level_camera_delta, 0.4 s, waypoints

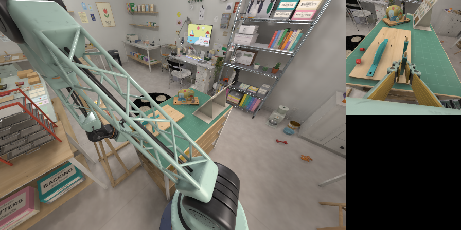R -212 678 567, 55 64 53, 69 0 -72, 13. Camera 770, 0 67 74, 100 0 0

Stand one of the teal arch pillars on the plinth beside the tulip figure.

R511350511500502500488
